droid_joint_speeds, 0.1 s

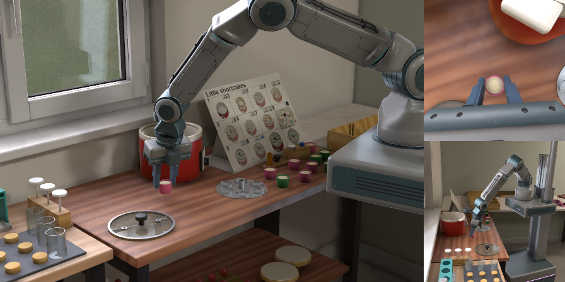R joints -48 59 -28 91 21 27 46, 599 245 732, 24 -13 -96, -49 -87 0, 34. Torso joints 483. Base. Camera -368 1485 1343, 53 -79 -31, -83 -55 -1

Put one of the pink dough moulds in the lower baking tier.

[0.13, -0.42, 0.01, 0.07, -0.21, 0.16, -0.37, 0.71, 0.000, 0.000, 0.000, 0.00]
